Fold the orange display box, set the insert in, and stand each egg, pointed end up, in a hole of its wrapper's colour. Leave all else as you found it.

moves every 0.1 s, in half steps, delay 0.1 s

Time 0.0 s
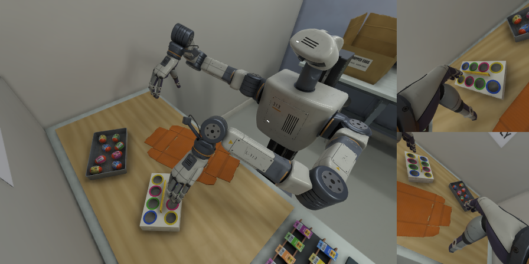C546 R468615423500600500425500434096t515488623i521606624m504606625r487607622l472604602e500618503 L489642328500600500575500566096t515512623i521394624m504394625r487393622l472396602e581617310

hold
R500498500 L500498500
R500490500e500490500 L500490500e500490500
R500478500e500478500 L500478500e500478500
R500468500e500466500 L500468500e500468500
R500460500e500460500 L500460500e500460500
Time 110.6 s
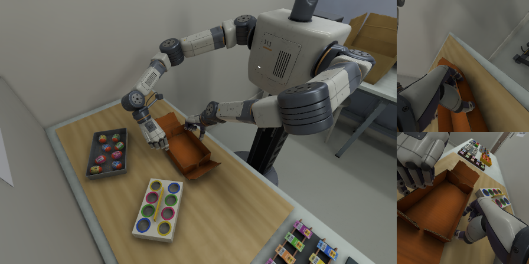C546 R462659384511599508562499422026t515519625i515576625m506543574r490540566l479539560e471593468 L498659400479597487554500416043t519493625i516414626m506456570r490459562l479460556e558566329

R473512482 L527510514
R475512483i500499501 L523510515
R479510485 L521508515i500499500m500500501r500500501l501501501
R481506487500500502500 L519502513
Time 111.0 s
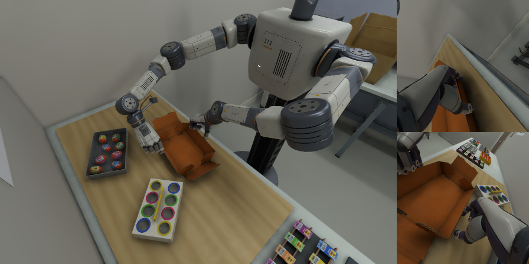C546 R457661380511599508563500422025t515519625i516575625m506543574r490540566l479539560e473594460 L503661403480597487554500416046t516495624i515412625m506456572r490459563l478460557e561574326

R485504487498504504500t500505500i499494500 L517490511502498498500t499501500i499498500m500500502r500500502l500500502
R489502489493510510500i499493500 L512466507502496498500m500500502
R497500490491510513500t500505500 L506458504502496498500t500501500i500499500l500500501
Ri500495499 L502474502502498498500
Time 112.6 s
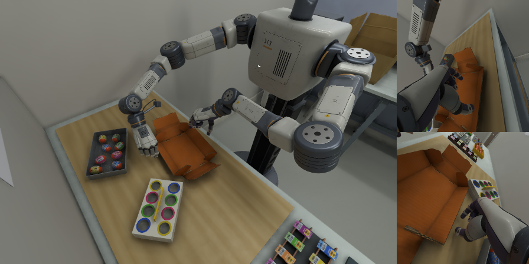C546 R453662375500600500555500416014t515526625i515567625m506543574r490540566l479539560e472595464 L503648397485598490595512469048t515496624i515410625m506456574r490459566l479461559e570587320

L486494473510438505500e489532519
L484494473510438507500e485530523
L487494475510438505500
L487494475508438506500
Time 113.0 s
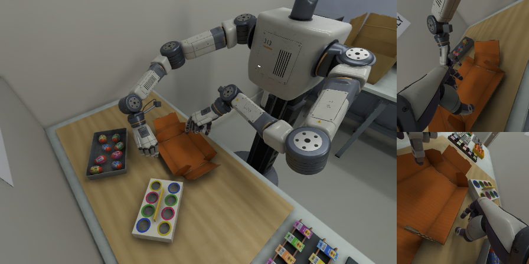C546 R453662375500600500555500416014t515526625i515567625m506543574r490540566l479539560e472595464 L500647391485598490598516515048t515496624i515410625m506456574r490459566l479461559e568595324

L487494475508440506500
L489496481506458504500
L496498492502482502500
hold
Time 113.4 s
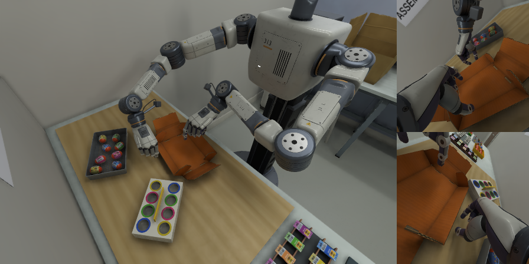C546 R453662376500600500555500416014t515526625i515567625m506543574r490540566l479539560e472595464 L497646386485599491583517553048t515496624i515410625m506456574r490459566l479461559e565601330

hold
hold
L500500500t500504500i500495499m500500503r500501501
Lt500515498i501483495m499494516r499500509l500501504
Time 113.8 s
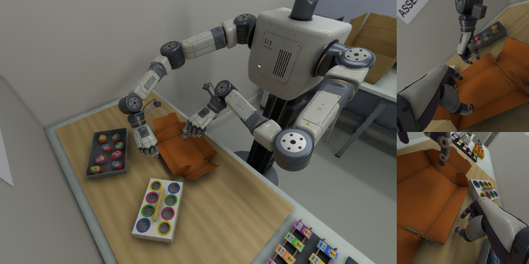C546 R453662375500600500555500416014t515526625i515567625m506543574r490540566l479539560e472595464 L497646386485598491582518554049t515496624i515410625m506456574r490459566l479461559e565602330

Lt498528492i504474490m498463538r497484536l500497524
Lt499532486i505468485m498431535r496444547l495469544
Lt498525486i505476487m499421515r497416529l490428531
Lt499513489i503486491r499432506l491418500
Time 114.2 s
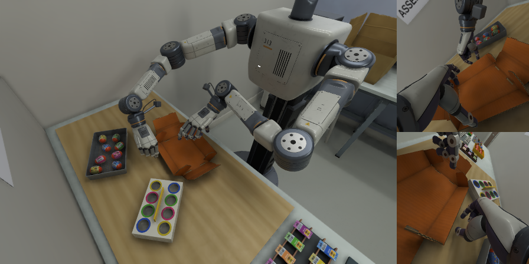C546 R453662375500600500555500416014t515526625i515567625m506543574r490540566l479539560e472595464 L497646386485598491583518554096t514527615i519379613m504408616r487429612l476448597e565602330

Lt501505494i501495496r502465493l496447484
Lr501485492l501482486
L500502500t502501499m500498499r501491495l500494493
R498502500504500496500 L500518500493500510500t501501499e500504502
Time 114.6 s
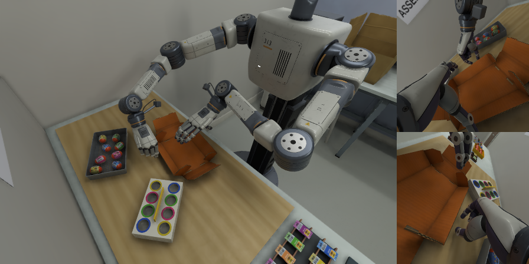C546 R453662375500600500555500416014t515526625i515567625m506543574r490540566l479539560e472595464 L497646386485598491583518554096t515536607i521370607m504370609r488373607l470380589e565602330

R496504502507502490500 L502538500485500523500r500498499l499496495e502516506
R496504502507502488500 L504548500484502527500l500498497e505526512
R498504502505502490500 L504548500485502525500l500499499e507528512
R500502500504500494500 L502544502489502519500
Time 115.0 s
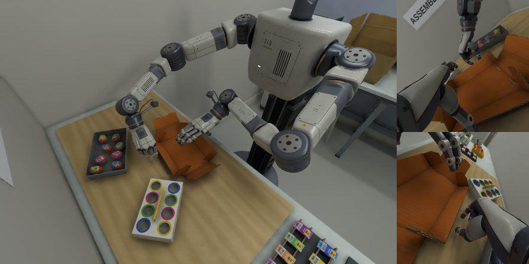C546 R453663376507600504554500416014t515526625i515567625m506543574r490540566l479539560e473595461 L497653385471594482579534551096t515536606i521370607m504370608r488369604l469375584e565605331

L500538500491500513500
R510498505 L494524494494500506500
R521494513 L483506489
R525490519 L477494485502500500500
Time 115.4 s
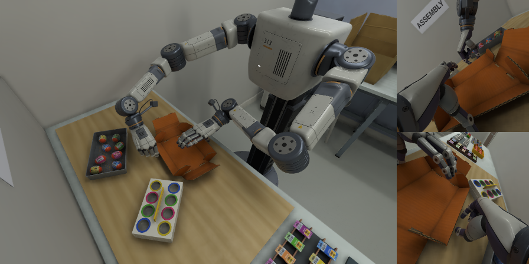C546 R454662377509599506554500416014t515526625i515567625m506543574r490540566l479539560e473595460 L496659385463590477576544548096t515537606i521370607m504370608r488369604l469375583e566609334

R525488519 L475488485504500496500
R527490516 L473490482506500492500e495480490
R525494517 L467496478507498488500e493478490
R525496517 L462502474509498483500e496482492
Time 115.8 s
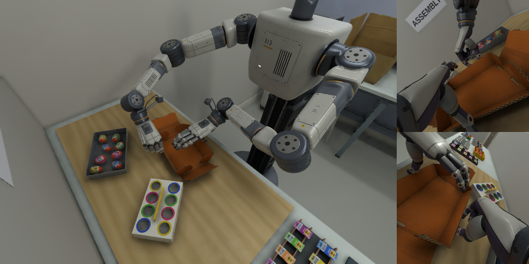C546 R460659380508600505554500416014t515526625i515567625m506543574r490540566l479539560e472594467 L492657382467592480578538549096t515537606i521370607m504370608r488369604l469375583e566606332

R523498515 L462508474511498481500t501499501e496484494
R517500511t501500500 L473508480509500487500t501499501
hold
hold
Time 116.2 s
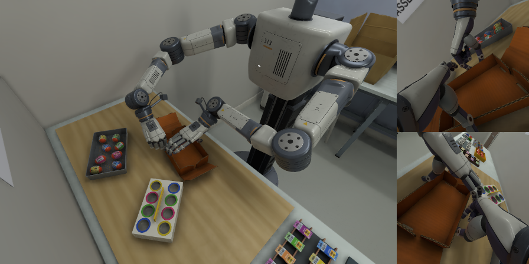C546 R463659383509600505554500416015t514526625i515567625m506543574r490540566l479539560e471593473 L486658379479597487582525552096t515537606i521370607m504370608r488369604l469375583e565603331

hold
L498512496503498490500t500499501
L498520496511498479500
Rt502501499 L498524498515500477500
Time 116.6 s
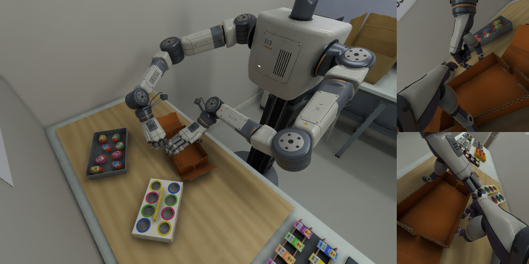C546 R463659383509599505553500415015t514526625i515567625m506543574r490540566l479539560e471593473 L486659379484598490583519553096t515537606i521370607m504370608r488369604l469375583e565602331

L498522498515500479500
L500522498513500481500
L500522498509500483500i500506505m500505505r500505504l501504505
Ri501501500 L500516498505500490500
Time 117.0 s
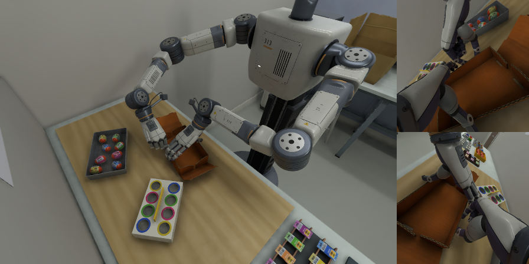C546 R463659383509599505554500416014t515526624i515567625m506543574r490540566l479539560e471593473 L487662379499600500585500553096t515537606i521370607m504370608r488370605l469375583e565602331

Li500506505m500506504r500505504l501504505
Ri501499500 Li500501501m500504503r500505505l502506506
Rt501506499i501493498m500500499r500500499l500500499 Lt500495504i500503502m500501500r500506505
Rt501512498i502487497m500500497r500500497l501500497 Ll501503503
